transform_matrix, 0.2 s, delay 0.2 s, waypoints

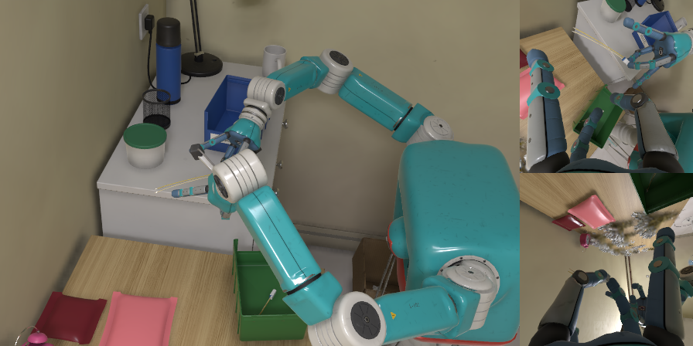R 563 50 294, 29 79 -54, -46 61 64, 4, tips 0 -8 123, 85 0 117, 0 9 123, -85 0 117. L 545 190 343, 19 -65 -74, 14 -73 67, 20, tips 0 16 123, 92 0 112, 0 -17 123, -96 0 109. Camera 439 1081 1068, 4 -80 -59, -99 -11 9
right matrix: -0.836 -0.464 0.295 0.563 -0.061 0.611 0.789 0.050 -0.546 0.641 -0.539 0.294; gripper: 0.004; thumb: 0.000 -0.008 0.123; index: 0.085 0.000 0.117; middle: 0.000 0.009 0.123; ring: -0.085 0.000 0.117
left matrix: 0.973 0.137 0.188 0.545 0.228 -0.727 -0.648 0.190 0.047 0.673 -0.738 0.343; gripper: 0.020; thumb: 0.000 0.016 0.123; index: 0.092 0.000 0.112; middle: 0.000 -0.017 0.123; ring: -0.096 0.000 0.109

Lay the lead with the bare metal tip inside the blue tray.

right matrix: -0.788 -0.580 0.209 0.567 -0.322 0.676 0.663 -0.048 -0.526 0.455 -0.719 0.303; gripper: 0.000; thumb: 0.000 0.001 0.118; index: 0.086 0.000 0.117; middle: 0.000 -0.003 0.116; ring: -0.086 0.000 0.117
left matrix: 0.973 0.137 0.185 0.529 0.225 -0.734 -0.641 0.217 0.048 0.666 -0.745 0.369; gripper: 0.070; thumb: 0.000 0.042 0.123; index: 0.096 0.000 0.109; middle: 0.000 -0.042 0.123; ring: -0.097 0.000 0.109
